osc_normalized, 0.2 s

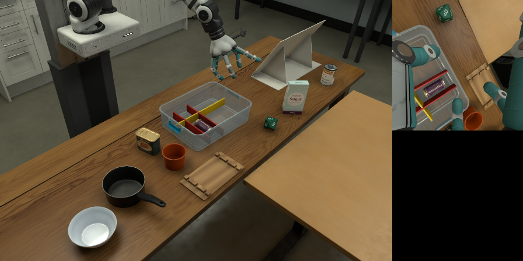R 718 238 304, 44 16 -88, 17 -98 -9, 85, tips 0 -51 147, 111 -36 131, 29 41 147, -30 41 146, -111 -36 130. Base. Camera 1462 -750 1011, -53 56 -64, 72 70 1

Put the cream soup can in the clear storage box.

[0.044, 0.048, 0.149, 0.158, 0.000, -0.261, -0.09, 0.000, 0.000, 0.000, 0.000, 0.000, 0.000, 0.000, 0.000, 0.000, 0.000, 0.000, 0.000, 0.000, 0.000, 0.000, 0.000, 0.000, 0.000]
